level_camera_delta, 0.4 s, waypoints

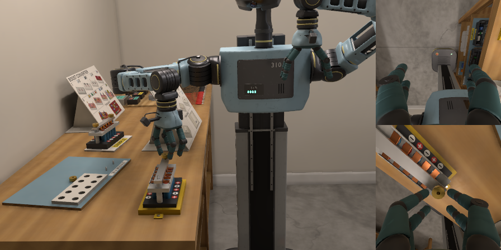R -77 414 1156, 0 100 0, -62 0 79, 32, tips 18 -24 131, 19 24 131, -19 24 131, -19 -24 131. L 346 203 1197, 0 100 0, -100 0 9, 112, tips 19 66 131, 19 -66 131, -19 -66 131, -19 66 131. Base. Camera 1390, -1 28 96, 100 5 0

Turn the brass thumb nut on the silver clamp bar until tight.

R481499506500366500500t500500500i500501500m500499500r500500500 L500500500 B500500500
